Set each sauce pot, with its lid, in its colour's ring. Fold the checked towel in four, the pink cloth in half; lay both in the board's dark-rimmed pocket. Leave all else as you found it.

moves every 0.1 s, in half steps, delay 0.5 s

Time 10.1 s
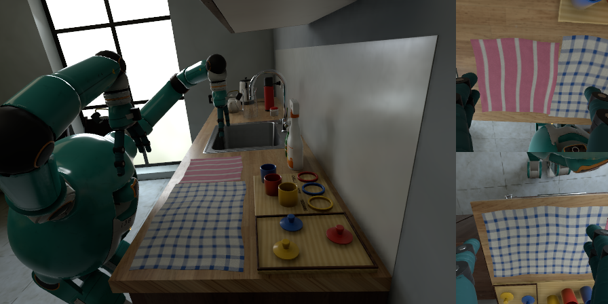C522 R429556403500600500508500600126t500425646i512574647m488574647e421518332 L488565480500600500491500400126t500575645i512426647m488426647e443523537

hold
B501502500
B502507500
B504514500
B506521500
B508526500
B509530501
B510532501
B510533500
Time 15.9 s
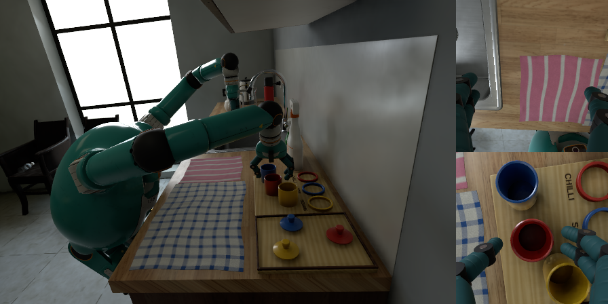C522 R525593429506593537599500483072t500455646i512544647m488544647e456541371 L501565513500600500491500400126t500575645i512426647m488426647e455523570

Rt500504500i500496500m500496500
Rt500512500i500488500m500488500
Rt500501500i500499500m500499500
Rt500506499i500495499m500495499
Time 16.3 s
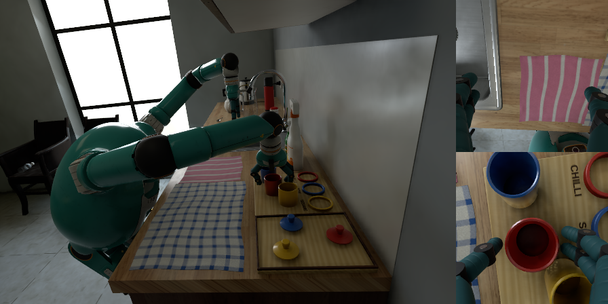C522 R525599429506593537599500483072t500455646i512544647m488544647e457544371 L501565513500600500491500400126t500575645i512426647m488426647e455523570

Rt500505500i500495500m500495500
Rt500507499i500495500m500495500
Rt500511498i500492499m500492499
Rt500515497i500489498m500489498
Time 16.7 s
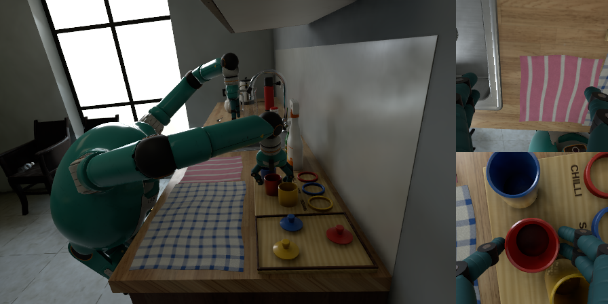C522 R525599429506593537599500483059t500462646i512537647m488537647e457544371 L501565513500600500491500400126t500575645i512426647m488426647e455523570

R500498500m500488498
R500488500t500516497i500488498m500486498
R500472500
R500450500500502500500t500515497m500487498
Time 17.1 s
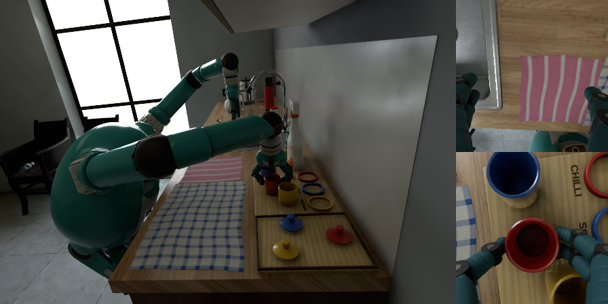C522 R525599429506593537599500483053t500465645i512534646m488535647e457544371 L501565513500600500491500400126t500575645i512426647m488426647e455523570

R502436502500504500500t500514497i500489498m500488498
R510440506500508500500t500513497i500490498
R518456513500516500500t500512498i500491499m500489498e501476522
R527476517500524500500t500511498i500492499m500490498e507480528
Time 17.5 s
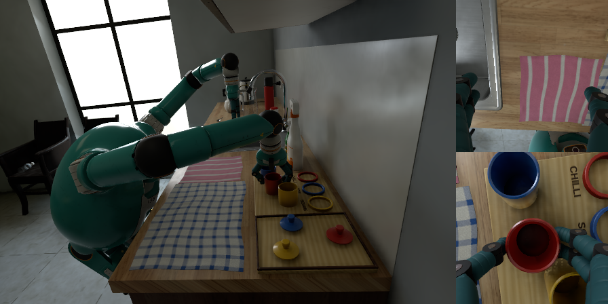C522 R525597429506593537599500483050t500466645i512533646m488534646e457544371 L501565513500600500491500400126t500575645i512426647m488426647e455523570

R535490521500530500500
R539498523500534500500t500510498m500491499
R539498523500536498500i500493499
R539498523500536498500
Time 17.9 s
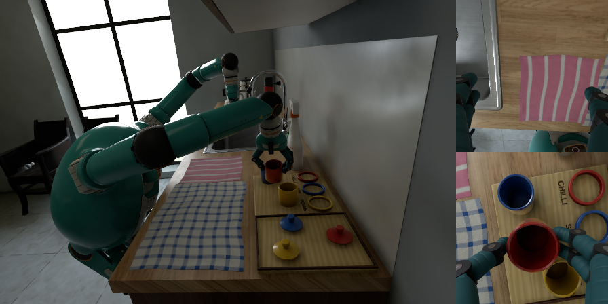C522 R527585430508593536598500478050t500466645i512533646m488534647e457540373 L501564513500600500491500400126t500575645i512426647m488426647e455523569

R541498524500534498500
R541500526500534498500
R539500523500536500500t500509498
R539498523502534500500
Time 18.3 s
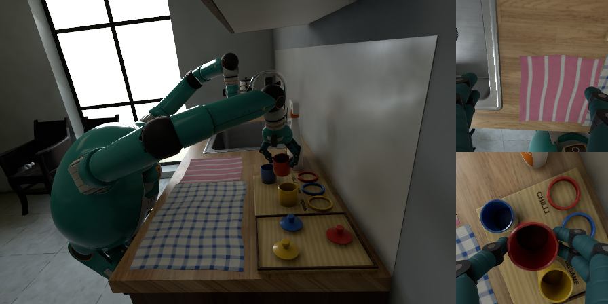C522 R535583434516593533590500456050t500466645i512533646m488534647e459537380 L501565513500600500491500400126t500575645i512426647m488426647e455523569

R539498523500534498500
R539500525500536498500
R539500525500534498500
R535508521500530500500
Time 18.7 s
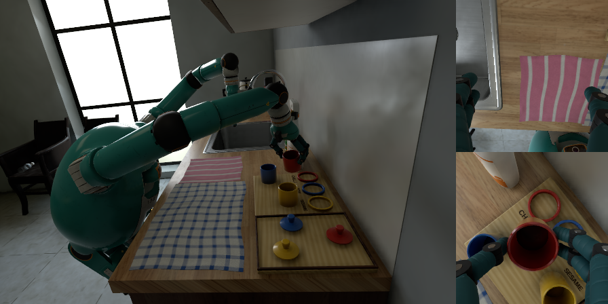C522 R544583440525593528575500434050t500466645i512533646m488534647e463537389 L501565513500600500491500400126t500575645i512426647m488426647e455523569

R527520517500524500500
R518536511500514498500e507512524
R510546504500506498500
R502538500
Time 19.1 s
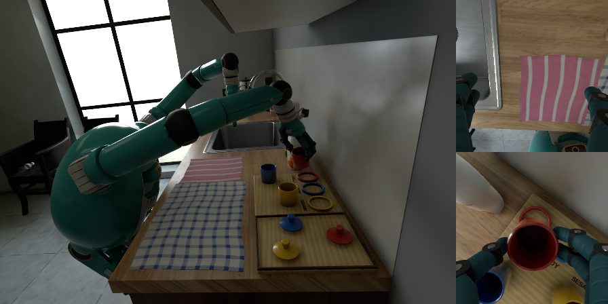C522 R553583445531593521555500416050t500466645i512533646m488534647e466538401 L501565513500600501491501400126t500575645i512426647m488426647e455523569

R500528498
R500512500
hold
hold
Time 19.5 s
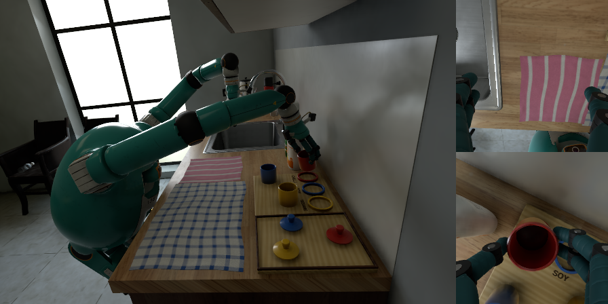C522 R558589448534593516541500409050t500466645i512533646m488534647e469542412 L501564513500600500491500400126t500575645i512426647m488426647e455523569

hold
R502502500
R504506502
R504512504
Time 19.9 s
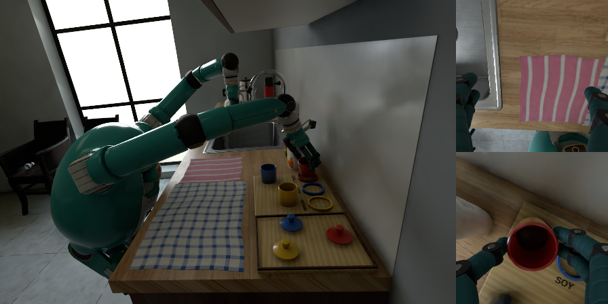C522 R558594448535593516541500409050t500466645i512533646m488534647e469544410 L501565513500600500491500400126t500575645i512426647m488426647e455523569

R504514504
R504512502
R502510502
R500510502
hold
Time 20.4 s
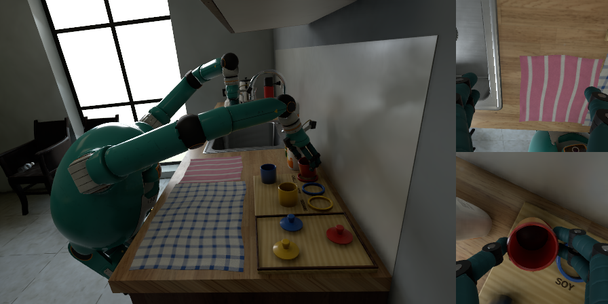C522 R559594448534593516541500409050t500466645i512533646m488534647e470545411 L501565513500600500491500400126t500575645i512426647m488426647e455523570

hold
hold
R500500500500500500500
hold
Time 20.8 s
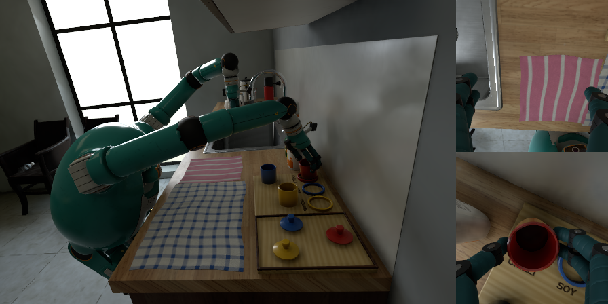C522 R560596448535592516541500409050t500466645i512533647m488534647e470546412 L501564513500600500491500400126t500575645i512426647m488426647e455523569

hold
hold
R500500500
hold
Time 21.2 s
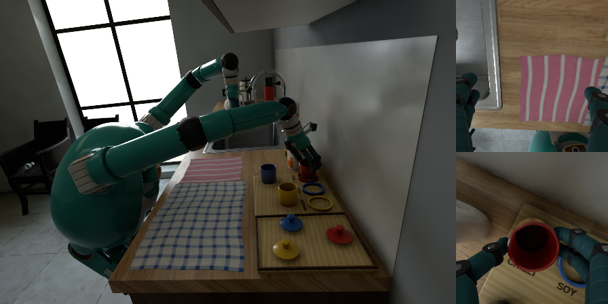C522 R560596448535592516541500409050t500466645i512533647m488534647e470546411 L501565513500600500491500400126t500575645i512426647m488426647e455523569

hold
hold
Rt500507499i500494499m500493499
Rt500502500i500498500m500498500
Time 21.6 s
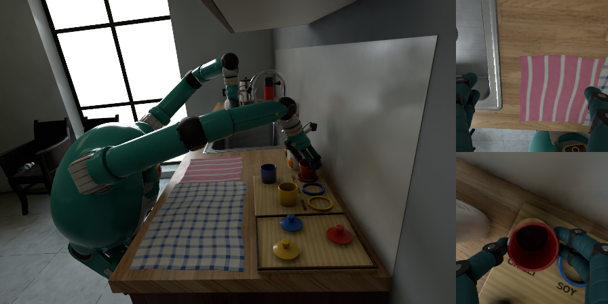C522 R559596448535592516541500409050t500466645i512533647m488534647e470546411 L501565513500600500491500400126t500575645i512426647m488426647e455523570

Rt500499500i500501500m500501500
Rt500498500i500502500m500502500
Rt500497500i500504500m500503500
Rt500496500i500505500m500504500
Rt500494500i500507500m500506500
Rt500495500i500505500
hold
Rt500498500
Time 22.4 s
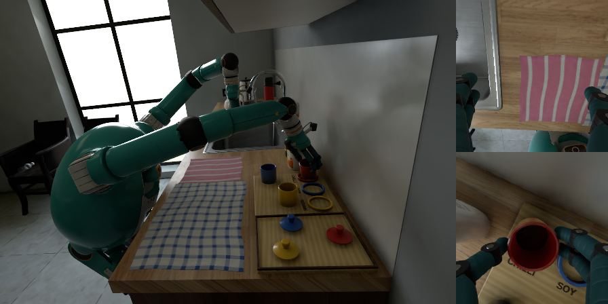C522 R560596448535592516541500409054t500464645i512535647m488536647e470546411 L501565513500600500491500400126t500575645i512426647m488426647e455523570

R500498500t500497500i500502500m500502500
R500492502i500502500
R498482502
R492466502498498502500
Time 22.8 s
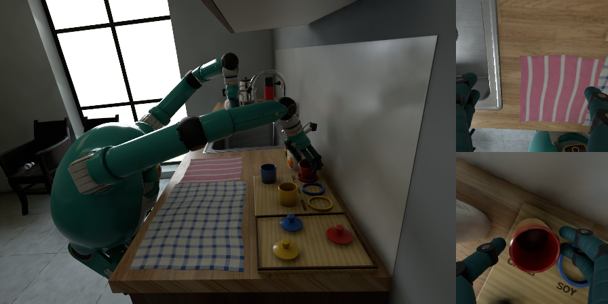C522 R560596448535592516541500409067t500458645i512542647m488542647e470546411 L501565513500600500491500400126t500575645i512426647m488426647e455523570

R482454501498492502500
R458460502500480500500
R434476500500468500500
R414488499500460502500e467458409
R404496500500456502500e465466413
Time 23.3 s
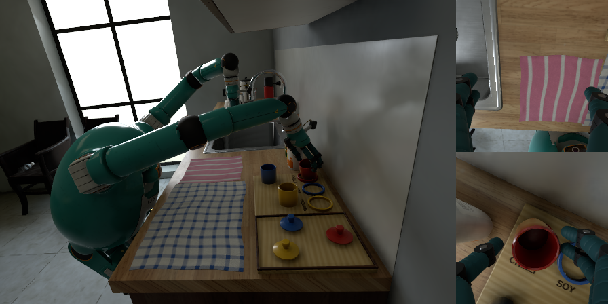C522 R559593448535593516541500409071t500455645i512543647m488543647e470545412 L501565513500600500491500400126t500575645i512426647m488426647e455523570

R404498502500456502500e467478423
R412498503500460502500e470488437
R434502502500470504500e480496457
R460500501500480504500
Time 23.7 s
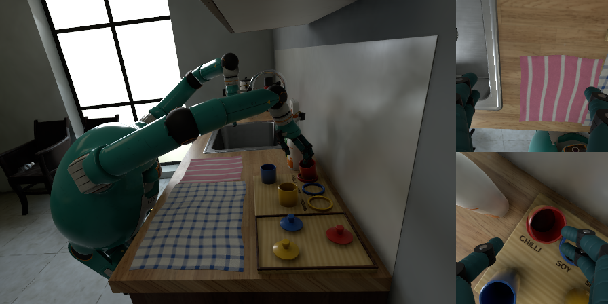C522 R548586449531593521557499418071t500455645i512543647m488543647e466538402 L501565513500600500491500400126t500575645i512426647m488426647e455523570

R482500501500490502500
hold
hold
R500502500
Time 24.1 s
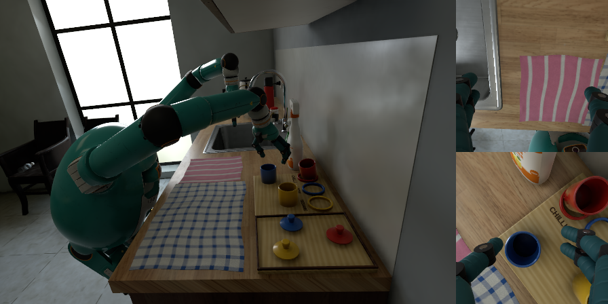C522 R528585449523593529579499439071t500455645i512543647m488543647e459532385 L501565513500600500491500400126t500575645i512426647m488426647e455523570

R500512498
R500522498
R500536498502500500500
R500546498
R500544496
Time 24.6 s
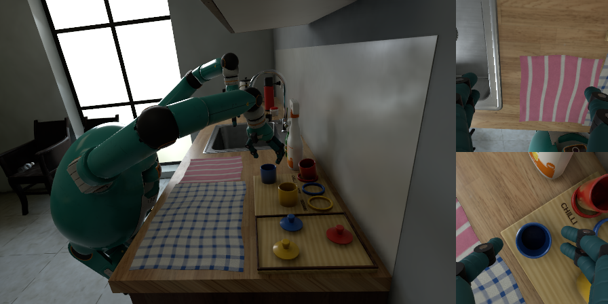C522 R524585450521593530583500444071t500455645i512543647m488543647e457532382 L501565513500600500491500400126t500575645i512426647m488426647e455523570

R500536498
R500526500
R500518502
Re500496504
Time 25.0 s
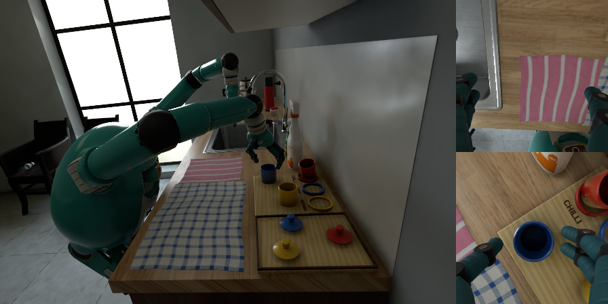C522 R524591449521593531583500444071t500455645i512543647m488543647e458534380 L501565513500600500491500400126t500575645i512426647m488426647e455523570

R500502500
hold
Rt500505501i500496500m500496500
Rt500512500i500489500m500489500
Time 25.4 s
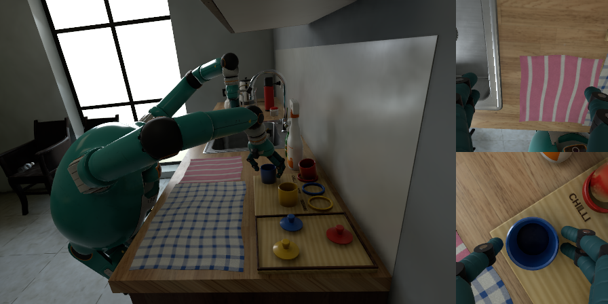C522 R524598449521593531583500444071t500455645i512543647m488543647e459537379 L501565513500600500491500400126t500575645i512426647m488426647e455523570

Rt500504500i500497500m500497500
Rt500502500i500498500m500498500
Rt500501500i500499500m500499500
Rt500508499i500494499m500493499
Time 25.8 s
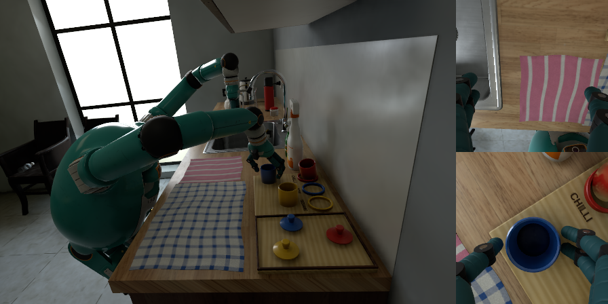C522 R524599449521593531583500444071t500455645i512543647m488543647e459537380 L501565513500600500491500400126t500575645i512426647m488426647e455523570

Rt500503500i500497500m500497500
Rt500503500i500498500m500498500
Rt500508498i500494499m500494499
Rt500515497i500489498m500489498
R500498500i500488498m500489498
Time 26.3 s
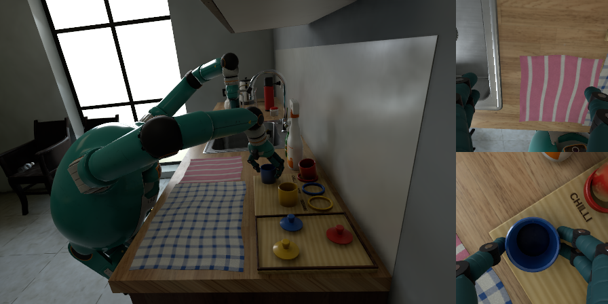C522 R524599449521593531583500444058t500462646i512537647m488537647e459537380 L501565513500600500491500400126t500575645i512426647m488426647e455523569

R500488500t500516497i500487498m500487498
R500472500
R502450500t500514497m500488498
R504436498i500488498m500489498
R516440489500508500500t500513497i500489498m500490498
R531456479500516500500t500512497i500490498
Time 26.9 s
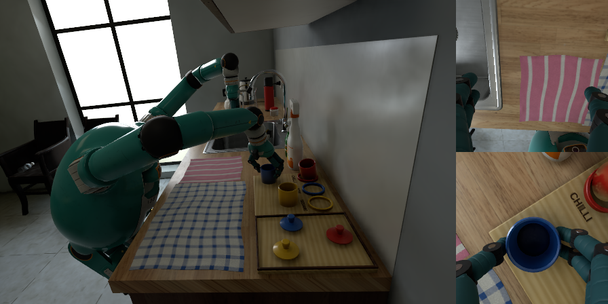C522 R524599449520593531583500444051t500467645i512535646m488534646e459537380 L501565513500600500491500400126t500575645i512426647m488426647e455523570

R547476468500524500500m500491499e503492516
R562490458500530500500i500490499e509498522
R568498454500532500500e515508525
R568500454500534500500e519512529
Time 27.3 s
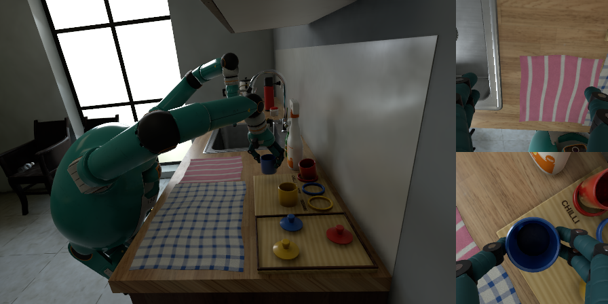C522 R525588449521593531583500444050t500466645i512534646m488534647e458534380 L501565513500600500491500400126t500575645i512426647m488426647e455523569

R568500454500534500500e521514535
R566502454498534498500
R560510460498530498500
R547520470500524498500
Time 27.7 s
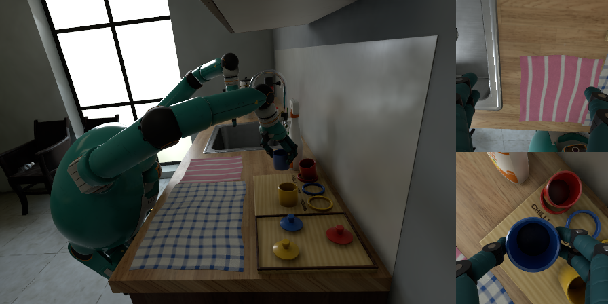C522 R537583441526593527570501429051t500466645i512535647m488534647e459532384 L501565513500600500491500400126t500575645i512426647m488426647e455523569

R529534481500514500500
R514544491498506500500
R504540498
R500526500
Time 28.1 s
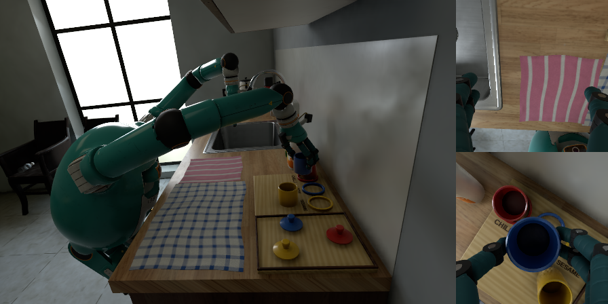C522 R552584431532593519550501413051t500467645i512535647m488534647e463536391 L501565513500600500491500400126t500575645i512426647m488426647e455523569

R500512500
hold
hold
hold
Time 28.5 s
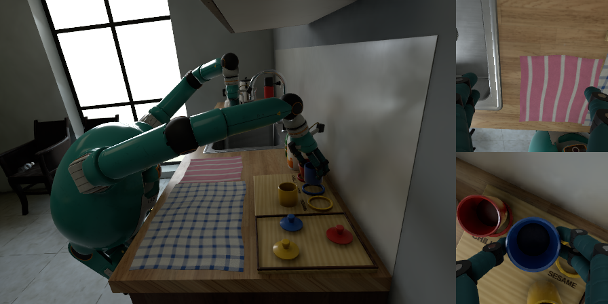C522 R557592427533593516541501409051t500467645i512535647m488534647e467542396 L501565513500600500491500400126t500575645i512426647m488426647e455523570

R498502500
R498506500
R500510500
R500514502
R500516502
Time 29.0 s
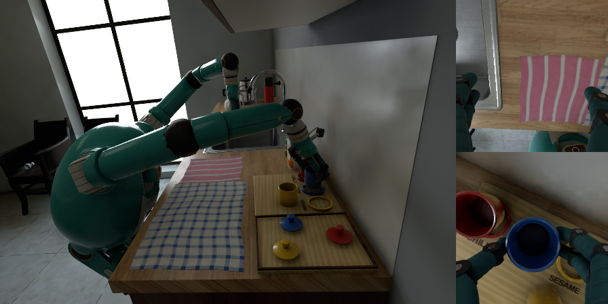C522 R557594427533593515541500409051t500467645i512535647m488534647e467543394 L501565513500600500491500400126t500575645i512426647m488426647e455523570

R500514500
R500510500
R500508500
hold
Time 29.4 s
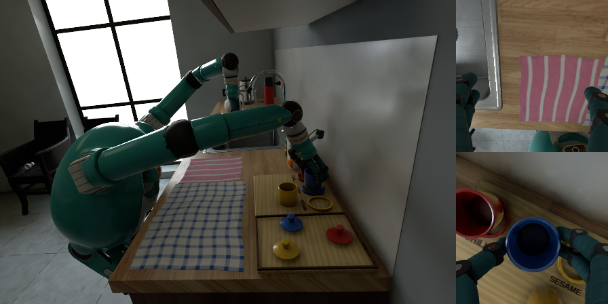C522 R557596427533593515541500409051t500467645i512535647m488534647e467544394 L501565513500600500491500400126t500575645i512426647m488426647e455523570

hold
hold
Rt500506499i500495499m500495499
Rt500501500i500500501m500500501
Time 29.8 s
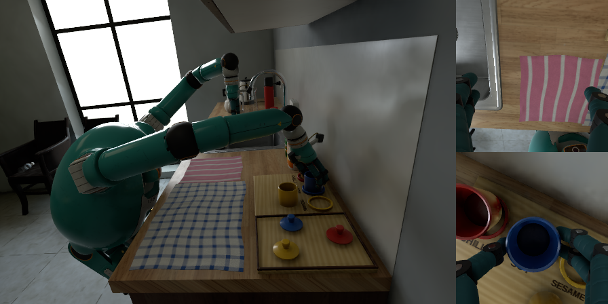C522 R557599427533593515541500409051t500467645i512535647m488534647e467545393 L501565513500600500491500400126t500575645i512426647m488426647e455523570

Rt500499500i500502500m500502500
Rt500497500i500503500m500503500
Rt500496500i500503500m500503500
Rt500492500i500506500m500506500
Rt500494500i500504500
Rt500496500
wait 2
R500496500t500497500i500502499m500502499
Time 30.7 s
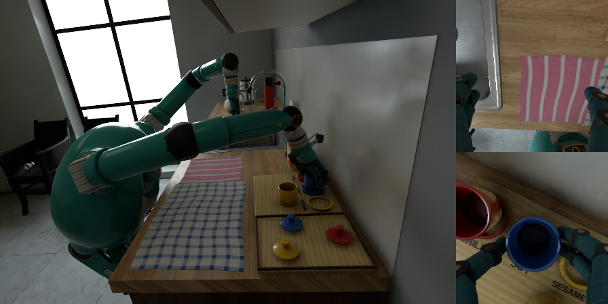C522 R557599427533593515542500409057t500463645i512538647m488537647e467545393 L501565513500600500491500400126t500575645i512426647m488426647e455523570

R498484500
R498468500t500498500e492482504
R496454496500498500500i500501500m500501500e492476506
R484452489500488500500e487476485
R467462479500476500500e478478455
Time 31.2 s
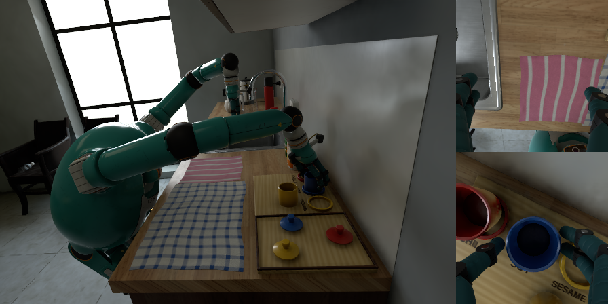C522 R557599427533593515541500409067t500457645i512542647m488542647e467545393 L501565513500600500491500400126t500575645i512426647m488426647e455523570

R451474466500468500500e466478433
R438486458500460500500
R434488455502454500500
R438492458502454500500
